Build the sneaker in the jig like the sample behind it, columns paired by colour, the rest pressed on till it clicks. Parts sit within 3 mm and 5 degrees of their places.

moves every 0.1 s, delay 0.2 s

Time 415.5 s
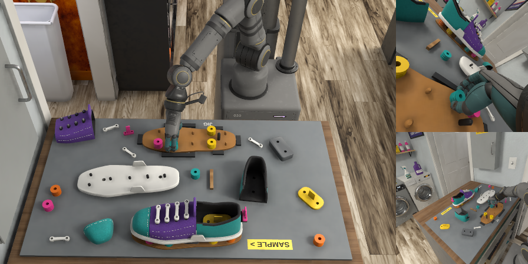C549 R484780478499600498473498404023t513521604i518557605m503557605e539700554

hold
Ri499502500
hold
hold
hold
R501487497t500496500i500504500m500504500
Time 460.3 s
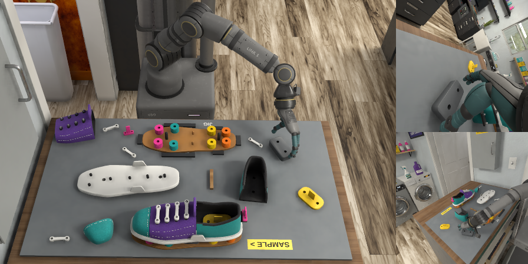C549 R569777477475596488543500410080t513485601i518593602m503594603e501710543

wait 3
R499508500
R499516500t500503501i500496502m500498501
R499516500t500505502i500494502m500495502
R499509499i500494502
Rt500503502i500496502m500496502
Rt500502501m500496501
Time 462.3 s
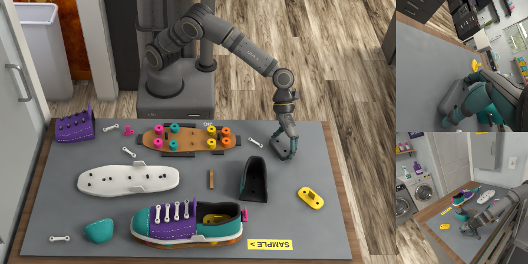C549 R569782477475596488543500410078t512492604i518582606m503583605e502711542

R453472506500509501500
R435477508500512500500
R425482510500514500500
R419488510500515500500
R417492510500516501500
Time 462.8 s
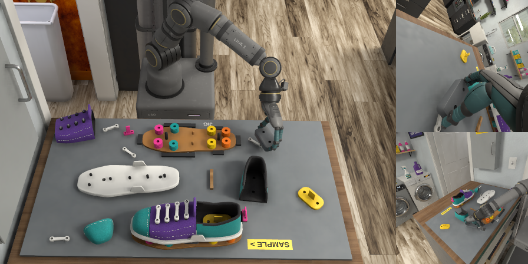C549 R553772479474596490534500406077t512492604i517581605m503582605e493704548

R417495511501516501500
R417498511501516500500
R422505510501515500500
R428511509500514500500
R443516507500511501500
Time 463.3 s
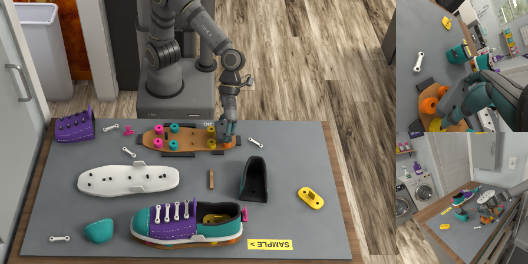C549 R519769484473596496513500401077t513492604i517581605m503582606e477697564

R458516505500508501500
R476512503501505501500
hold
hold
hold
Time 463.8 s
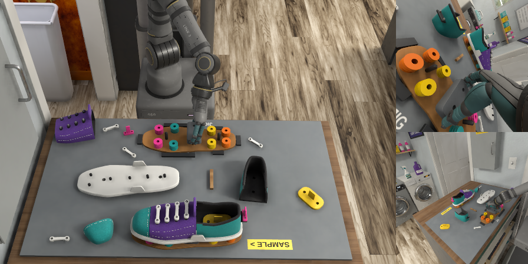C549 R499775487472596500500500400077t513492604i517581605m503582606e471697573

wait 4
R500500499
hold
hold
hold
R498501498502499501500
R498503497504499501500
R498507497
R498510498t500530502i500479500
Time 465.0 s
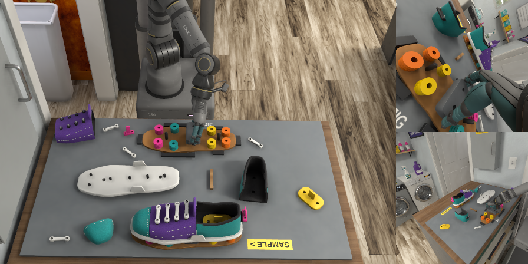C549 R499775487472596501499500400077t513492604i517581605m503582606e471697572

R499510499
R499509499
hold
hold
hold
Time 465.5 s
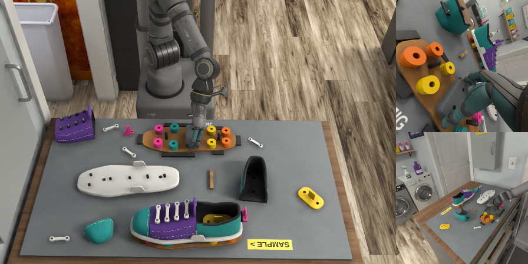C549 R499779486471596503500504400077t512492604i518581605m503581606e472697570

Rt501536502i499477500m501487499
R499501500t501540502i499475500m501486499
R499503500
R499505500t501540501i499474499m500486499
R498507500
R498509500
R497511500
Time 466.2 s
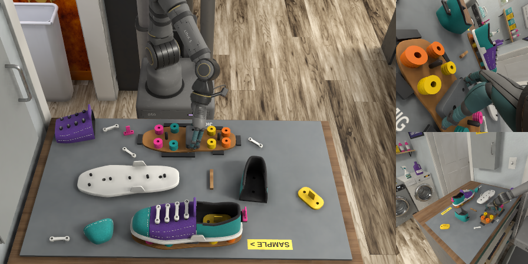C549 R499779486471596503500503400077t512491604i518581605m504581605e472697569

R497513500
R496514500501500501500
R496515500
hold
Rt503532504i500481501m501490500
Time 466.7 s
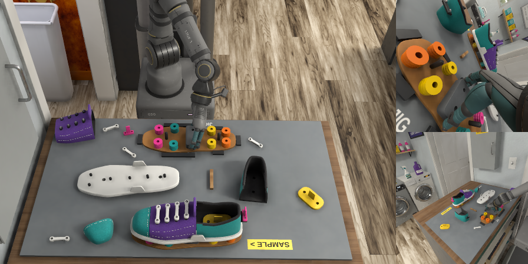C549 R499780486471596503500503400077t510491603i517580605m503581605e473697569

R496509500t501511503i500494501m500497500
R497505500t501500500i500501500m500501500
R497500500t501500500i500501500m500501500
R498495500t501500499i500502500m500502500
Rt501499499i500502500m500502500
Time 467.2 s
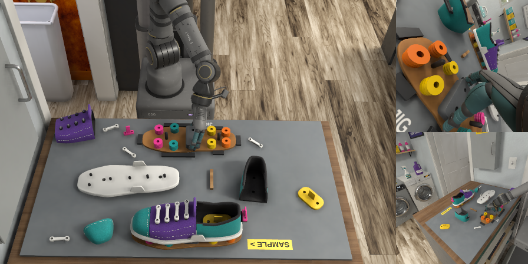C549 R499781486470595504500504400080t508488602i517581605m503582605e473697568

Rt501495497i500506499m500506500
Rt502495498i501508498m500509499
Rt502498499
Rt502501501m501504499
Rt502503502m501501500
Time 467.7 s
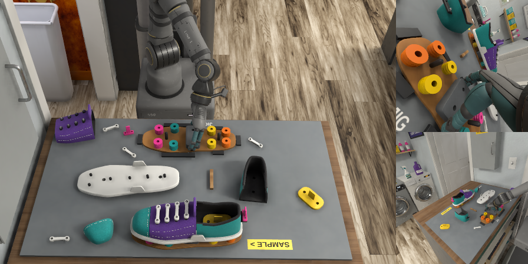C549 R499780486470595504500504400080t510484600i517588604m503588605e473697569

R497493497t501495498i500508496m501508496
R492482493t500491495i500511493m500511493
R481473483
R466471471t498495496
R452476459500500499500t500498498m500502499
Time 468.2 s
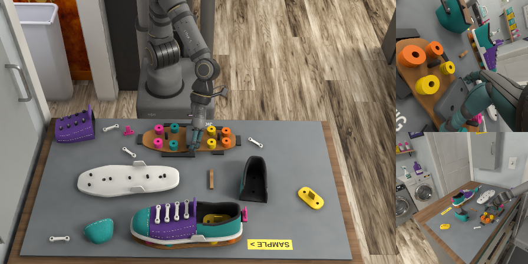C549 R498778485470595504500504400080t513481599i518597600m504598601e472697570

R442485450499499497500t501499499
R438493447499499492500
R435498446498499486500t501500500
R435500446497499481500
R435501447496499480500
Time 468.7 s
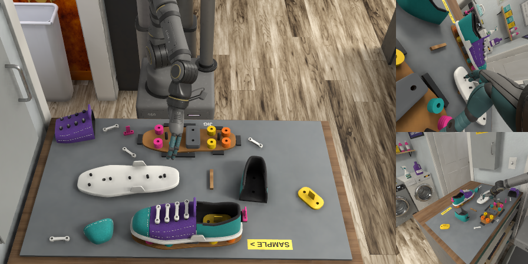C549 R480769469474596504501504400080t512476596i518602596m504603597e472697566

R441505452496499481500
R453510462496499485500
R469512474497499489500
R485508487
hold
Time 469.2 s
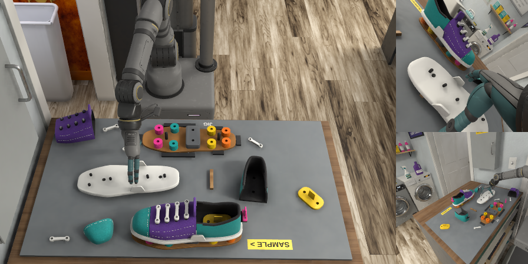C549 R456770449500600501502501400080t513477596i518602596m504603597e470701547

hold
R500501500
hold
R500502500
R500510500
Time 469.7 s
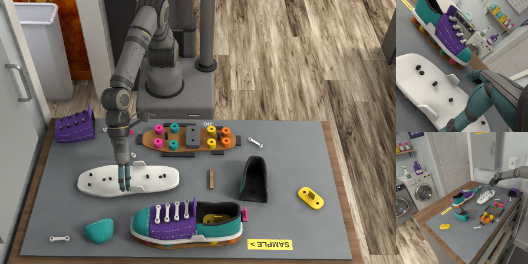C549 R452773445505600499503499400080t513477596i518602596m504603597e468703543

R500520500
R499526500501500500500
R499524500t500502502i500498502m500497502
R500516500t500505503i500495503m500495503
Ri500495504m500495504
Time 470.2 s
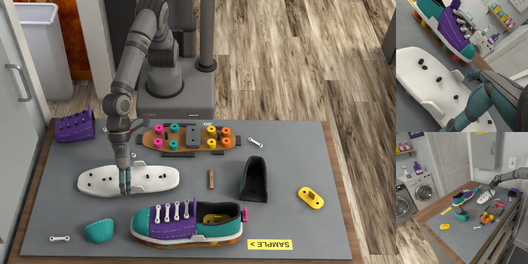C549 R452779445505600499503499400080t513477596i518602596m504603597e467703542

Ri500494504m500495504
Ri500495503m500495503
Rt500502501i500492504m500494503
Rt500502501i500493504m500493503
Rt500503501i500498501
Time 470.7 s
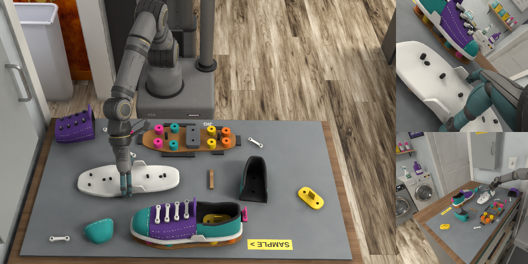C549 R452782445505600500503500400080t513482599i517595601m504596603e467704540

Rt500499500i500499501m500499500
Rt500511504i500491503m500496500
Rt500524506i500481505m500491501
Rt501535505i500475504m500487501
R500499500i500476504
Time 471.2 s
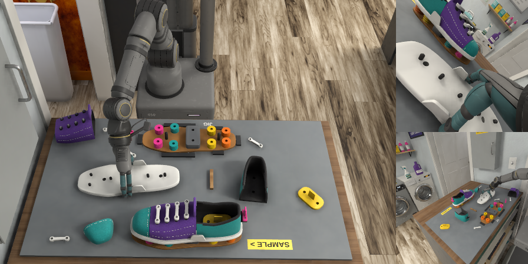C549 R452782445505600500503500400080t513483600i517592603m504592604e467704540

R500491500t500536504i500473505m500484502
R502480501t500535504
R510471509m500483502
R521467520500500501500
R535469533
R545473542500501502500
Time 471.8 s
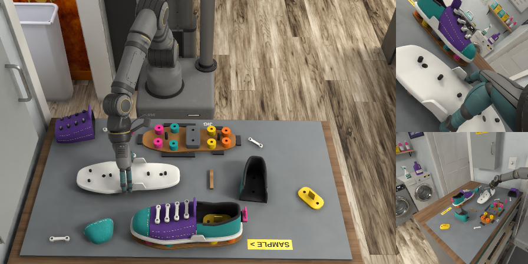C549 R453777446505600500503500400080t513485601i518591603m504592604e468703543

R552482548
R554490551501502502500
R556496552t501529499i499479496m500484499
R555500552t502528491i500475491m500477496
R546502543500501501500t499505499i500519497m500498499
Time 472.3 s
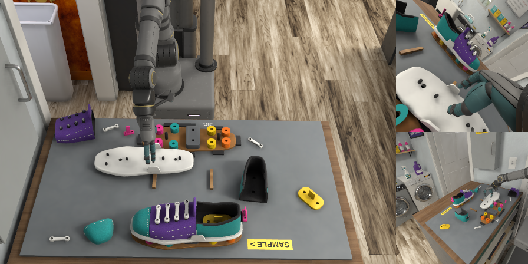C549 R471767463503600499502499400044t513515605i517566608m504577606e470697564

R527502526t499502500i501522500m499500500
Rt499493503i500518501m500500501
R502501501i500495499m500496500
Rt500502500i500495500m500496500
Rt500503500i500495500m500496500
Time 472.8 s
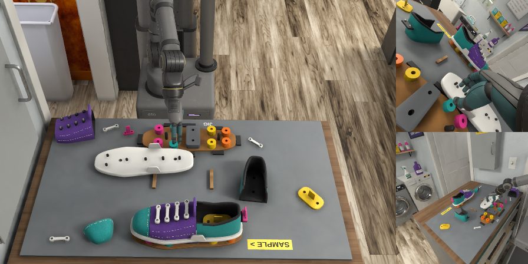C549 R487767478501600499500499400026t513530604i518572605m503566605e470697578

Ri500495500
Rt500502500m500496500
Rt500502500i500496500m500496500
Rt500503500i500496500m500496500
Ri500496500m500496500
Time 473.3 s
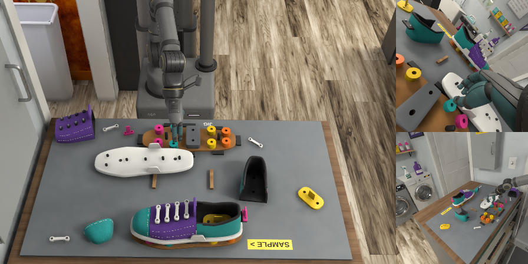C549 R487767478501600500500500400016t513532604i518563605m504559605e470697578

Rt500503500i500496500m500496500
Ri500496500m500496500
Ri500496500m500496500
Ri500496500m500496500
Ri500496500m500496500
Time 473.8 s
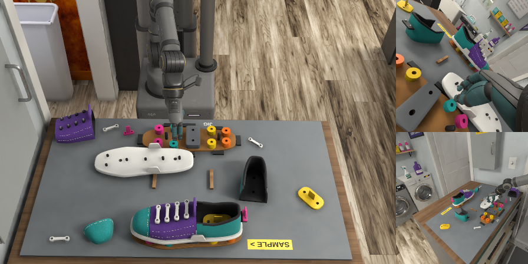C549 R487767478501600500500500400007t513536604i518557605m504553605e470697578

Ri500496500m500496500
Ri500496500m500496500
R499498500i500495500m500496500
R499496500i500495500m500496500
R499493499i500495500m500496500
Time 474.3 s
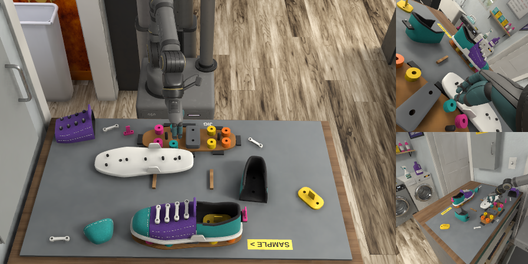C549 R487767478501600500500500400001t513536604i518551605m504548605e470697578

R499492499t500498500i500498500m500501500
R497492498t500490500i500505500m500508500
R495492497t500485500i500511500m500514500
R493494495t500481500i500516500m500517500
R491496494t500480500i500518500m500518500
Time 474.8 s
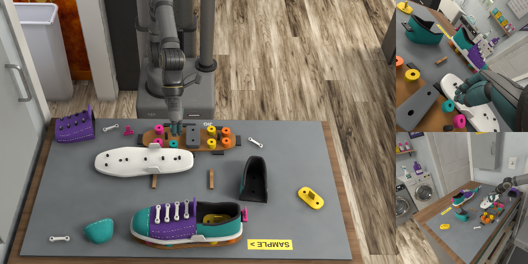C549 R487765478501600500500500400000t513534604i518547605m504546605e470697579

R490500493t500480500i500519500m500519500
R488501492t500481500i500519500m500519500
R488503492t500481500i500519500m500519500
R487503491t500481498i500518498m500518499
R486504491500499500500t500482494i500517494m500518496
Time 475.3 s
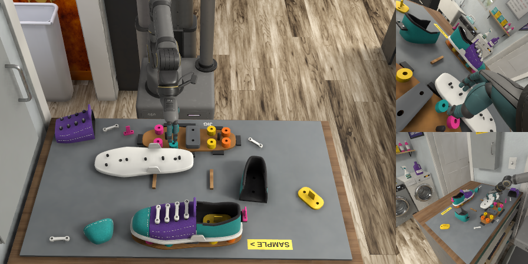C549 R484764476501600500500500400054t513506605i518573606m504573605e469697577

R485505491t500483492i500516491m500518492
R485505490t499487492i500512492m500513493
R485505490i500509493
R485505490t500496497i500504496
R484505490
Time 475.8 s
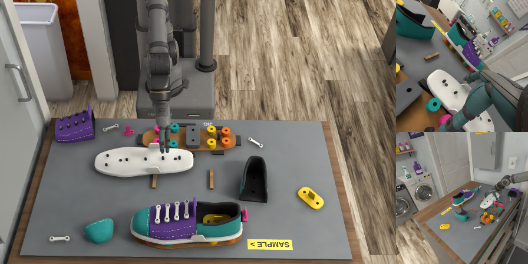C549 R478765473501600500501500400080t513480598i518598600m503600599e469697574

R484505490
R484504490
R485505491
R486505491500499500500
R487505492
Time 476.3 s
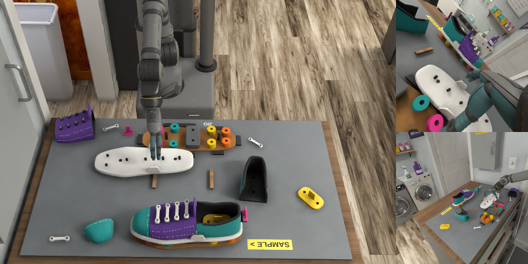C549 R472767468501600500501500400080t513476595i518602596m503603597e469697569

R488505492
R489505493
R490505493
R491505494500500499500
R492505495
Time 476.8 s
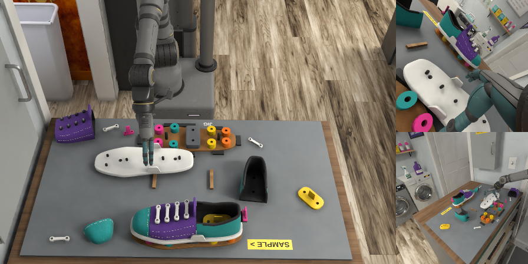C549 R466770465501600500502500400080t513476595i518602596m503603597e470697565

R493504495
R494504496
R495503496
R495503497
hold
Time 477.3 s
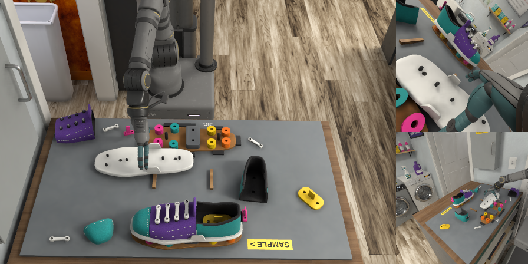C549 R463771463502600500502500400080t513476595i518602596m503603597e470697562

hold
hold
R499510499
R499519499
R500526499
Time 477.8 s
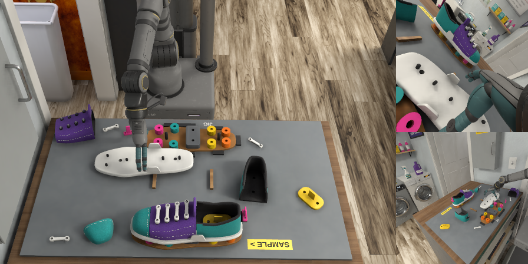C549 R462772462502600500502500400080t513476595i518602596m503603597e470698561

R500524500
R500516500
hold
hold
Rt500502502i500497502m500497502
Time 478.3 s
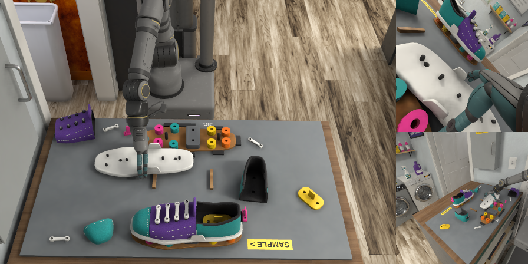C549 R462781462502600500502500400080t513476595i518602596m503603597e471698557

Rt500505503i500495503m500495503
Ri500495503m500495503
Rt500504502i500495503m500495503
Ri500496503m500496503
Rt500501501i500496502m500496503
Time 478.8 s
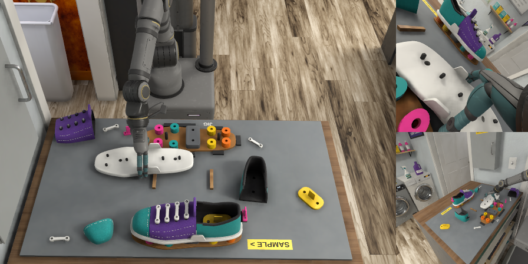C549 R462781462502600500502500400080t513480598i518597599m503598600e471698557

Rt500502501i500496503m500495503
Rt500502502i500495503m500495503
Rt500503502i500495503m500497501
Rt500505502i500494502
Rt500520505i500487503m500493500
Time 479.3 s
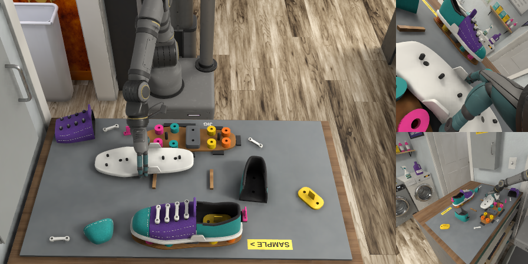C549 R462781462502600500502500400080t513482600i518593602m504593604e471698557

Rt501533505i500479504m500488501
R499499500t501535505i500477504m500487502
R499491499t501536504i499476505m500484502
R500481500
R506470503
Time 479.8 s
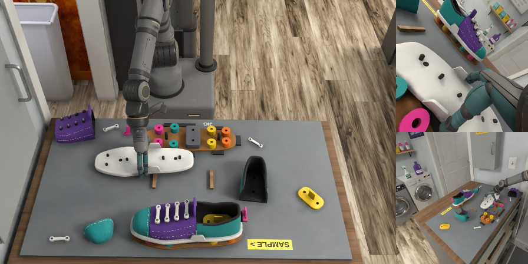C549 R462781462502600500502500400080t513485601i518590603m504592604e471698557

R513466510t500535503i499475505
R528468519500500501500
R541475529500501501500
R551485537
R556493541500502501500t498533502i500473505m500482502
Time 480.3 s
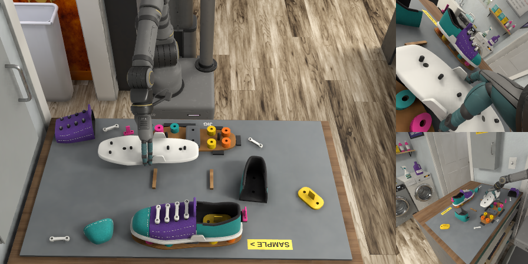C549 R468769466502600500502500400080t514487602i517592603m503593604e470697565

R555501540501502501500
R551507536
R540511529501502500500
R529513521
R517509511
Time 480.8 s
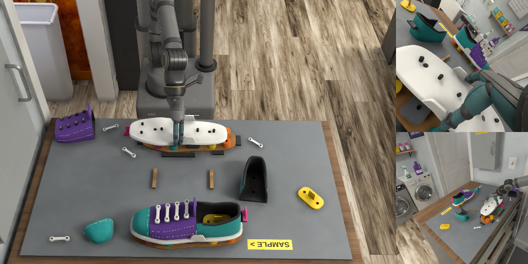C549 R490768482500600500500500400080t513487602i518592603m503593604e470698581

Rt498532502i499472505m500481502
R502501500
hold
R499500500
hold
R499501500501500498500
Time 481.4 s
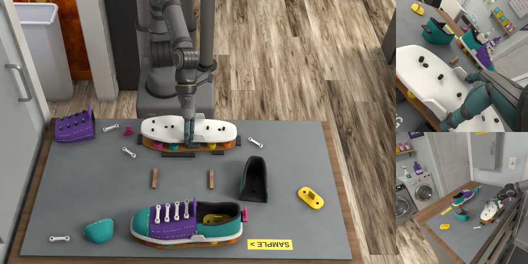C549 R496771487500600500499500400080t513487602i518592603m503593604e471698583

R498502499503501495500t497531502i500472505
R498504499503501494500
R498508499502501495500
R499510500
R499510500
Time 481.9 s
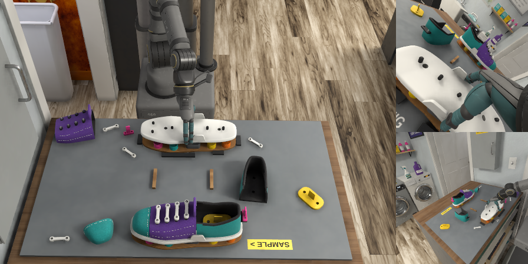C549 R496772487505600503498503400080t512487602i518592603m504593604e470698582

R500507500
hold
Rt499530503m500480502
R499501499
hold
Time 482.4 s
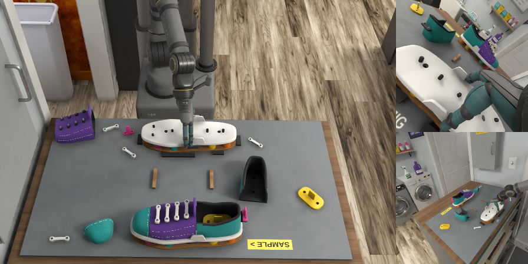C549 R496775487506600503497503400080t512487602i518592603m504594604e470698581

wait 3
R500502500
R500504500
R500507500
R499509500
R499511500
R500513500
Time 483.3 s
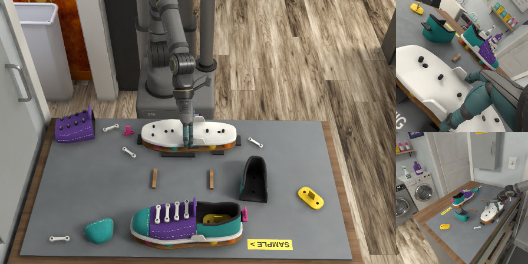C549 R496776487506600502497502400080t513486602i518592603m504593604e470698581

R500515500t501536503i499474505m500484502
R500515500
hold
Rt500527504i499480505m500488502
R499510500t500509503i500493502m500496501
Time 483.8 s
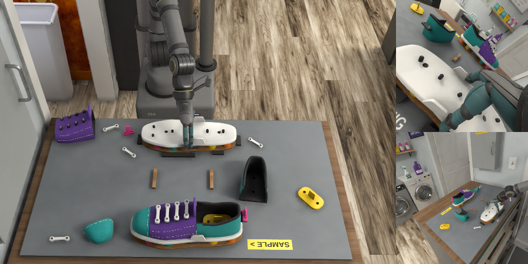C549 R496776487507600502498502400080t513485602i518592603m504593604e471698580

R499506501t500499500i501500500m500501500
R499502501i500501499m500501499
R499496501t500501500i500501499m500502499
Rt500501500i500501499m500502498
Rt500496498i500504497m500505496
Rt498492495i500509493m500509492
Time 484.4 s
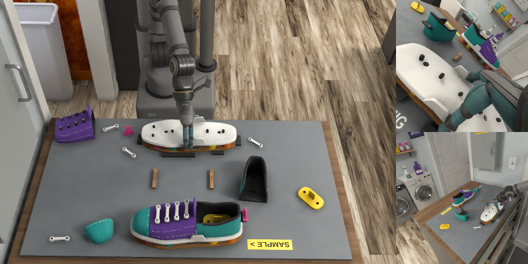C549 R496777487506600503498503400080t513483601i518595601m504595603e471698581

R499499499t498495496i500507495m500507495
Rt499498498i500502498m500502498
Rt501501500i500498502m500497502
R500492499
R500479499
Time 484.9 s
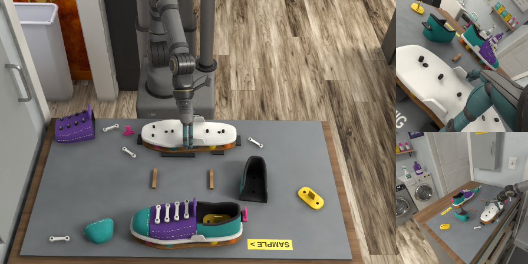C549 R496776487506600503498503400080t512478597i518602596m504603597e470698581

R502468497500497500500t500506503i500496502m500496503
R507465493500493501500t500510506i500494504m500491506
R515469486500486503500m500495503
R524476478499479505500i500495503m500495503
R531483472499473506500t500504501m500499500
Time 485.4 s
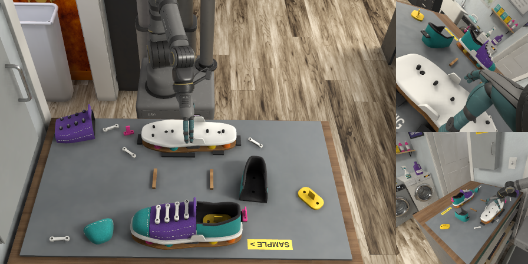C549 R497767486506600503500503400080t513483600i518597599m504597601e469698583

R535488468498470506500t500507502i500496501m500498500
R537492467497468506500t500501500i500497502m500498501
R537496467496467506500t500502501m500499501
R537499467495467505500t500507502i500494502m500497501
R537500467495467505500t500516503i500489503m500494501
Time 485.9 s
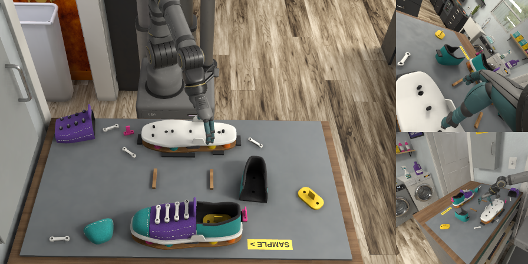C549 R509760475497600502536503407080t513492604i518591603m504592603e471697570

R536500467494467504500t500497499i500501500m500499501
R536500467494467504500i500506498
R536501467493467503500
R536502467493467503500
R535504468493468502500
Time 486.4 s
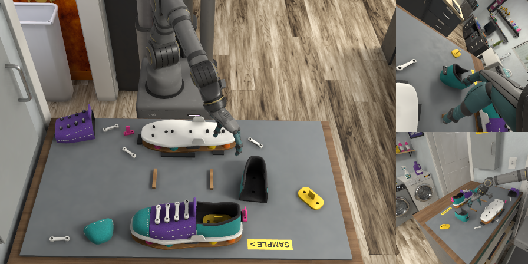C549 R524759461490599492575502434080t513495605i518586605m504589605e479700552

R534507469493468502500
R530509473493472501500
R525510478494477500500
R516507484496484499500
R508504491
